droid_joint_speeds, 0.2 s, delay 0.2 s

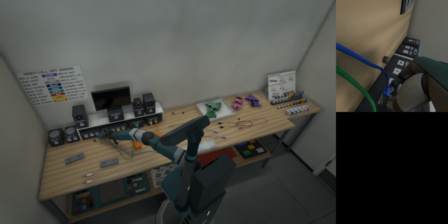R joints -26 72 50 -7 -69, 840 353 48, 82 -23 -53, 27 96 0, 4, tips 16 32 124, 16 58 125, 7 45 63. Torso joints 575. Base. Camera -371 533 1282, 61 -45 -66, -57 -82 3

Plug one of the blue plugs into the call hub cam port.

[0.00, 0.01, -0.02, 0.01, 0.00, 0.82, -0.002, -0.044, 0.001, -0.006, 0.049, 0.002, 0.000, 0.000, 0.011, 0.000, 0.000, 0.000, 0.00]
